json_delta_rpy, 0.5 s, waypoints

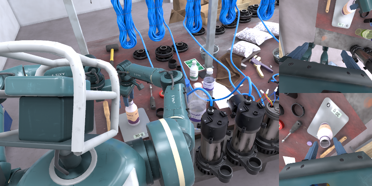R 612 -169 187, 5 6 -100, -81 59 -1, 50. L 413 -56 357, 0 0 -100, 0 -100 0, 110. Camera -281 -129 992, 75 -8 -65, -22 -97 -13

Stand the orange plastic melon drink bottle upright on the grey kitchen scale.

{"right": {"position": {"x": 0.0, "y": 0.0, "z": 33.8}, "grip": 0.73}}
